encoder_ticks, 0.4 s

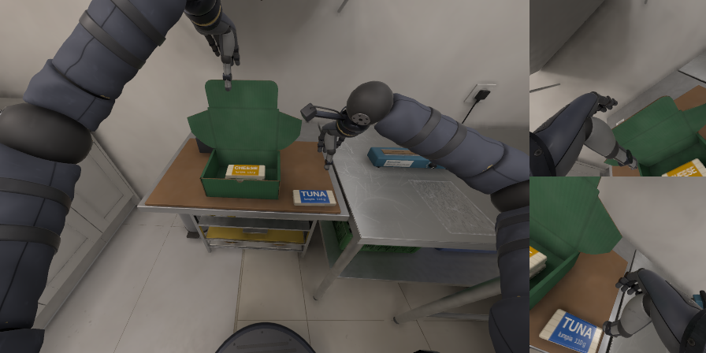R joints 87 50 -68 113 61 -94 64, 548 -209 941, 0 0 -100, 99 -12 0, 68, tips 15 5 124, 21 88 125, 4 88 125, -12 89 121, -27 89 109. L joints 103 16 -58 78 53 -94 45, 641 47 1147, 25 -3 -97, -96 11 -25, 96, tips 15 12 123, 21 -106 124, 4 -106 125, -13 -107 122, -28 -104 102. Torso joints 541. Base. Head -3 43. Camera 133 -5 1258, 73 -4 -68, -6 -100 0
3033,2617,1276,3339,2744,976,2775,68,15,5,124,21,88,125,4,88,125,-12,89,121,-27,89,109,3217,2233,1385,2939,2653,980,2557,96,15,12,123,21,-106,124,4,-106,125,-13,-107,122,-28,-104,102,541,0,0,2048,2008,2537

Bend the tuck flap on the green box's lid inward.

3032,2617,1276,3338,2744,977,2774,68,15,5,124,21,89,125,4,88,125,-12,89,121,-27,91,109,3216,2210,1380,2875,2638,1017,2528,96,15,12,123,21,-106,124,4,-106,125,-13,-106,122,-28,-104,102,541,0,0,2048,2009,2537
